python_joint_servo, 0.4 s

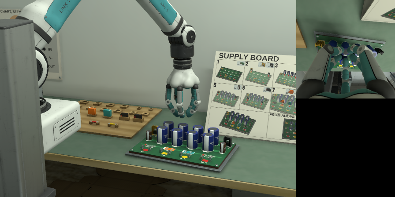R joints 28 37 96 -4 47 115, 553 -273 104, -3 -4 -100, -76 -64 5, 23, tips 0 -20 147, 19 -6 147, 12 16 146, -12 16 146, -19 -6 147. Torso joints 702. Base. Camera -863 -684 607, 89 34 -30, 35 -94 -1
arm.servo_j([0.486, 0.650, 1.683, -0.065, 0.816, 1.999])
arm.gripper.move(0.023)
arm.move_thumb(0.000, -0.020, 0.147)
arm.move_index(0.019, -0.006, 0.147)
arm.move_middle(0.012, 0.016, 0.146)
arm.move_ring(-0.012, 0.016, 0.146)
arm.move_little(-0.019, -0.006, 0.147)
torso.move(0.702)
base.move(0.000, 0.000, 0.000)

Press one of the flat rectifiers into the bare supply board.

arm.servo_j([0.289, 0.660, 1.668, -0.116, 0.811, 1.571])
arm.gripper.move(0.024)
arm.move_index(0.018, -0.006, 0.146)
arm.move_middle(0.011, 0.016, 0.147)
